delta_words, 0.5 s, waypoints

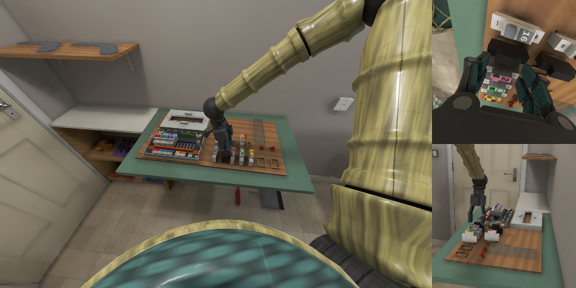R 56 529 483, 28 96 -4, 14 0 99, 60. Base. Head -12 46. Camera 628, 0 72 69, 100 0 0

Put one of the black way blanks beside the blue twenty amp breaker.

R left 1 down 4 tipaway 1 close 40 B500500500
